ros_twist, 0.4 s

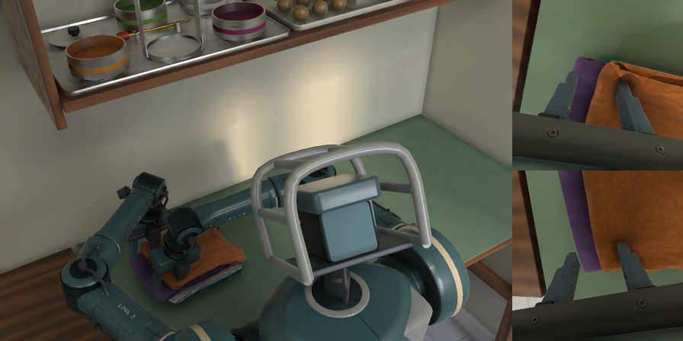R 472 146 91, 30 20 -93, 14 -98 -16, 46. L 595 159 89, 16 17 -97, 13 -98 -15, 46. Base. Camera -450 388 1075, 71 -38 -59, -50 -87 -4

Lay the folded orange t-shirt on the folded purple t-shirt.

right_twist: {linear: {x: 0.001, y: 0.011, z: -0.001}, angular: {x: 0.00, y: 0.00, z: 0.00}}
right_gripper: {position: 0.046}
left_twist: {linear: {x: 0.000, y: 0.011, z: 0.001}, angular: {x: 0.00, y: 0.00, z: 0.00}}
left_gripper: {position: 0.046}
cmd_vel: {linear: {x: 0.000, y: 0.000}, angular: {z: 0.000}}
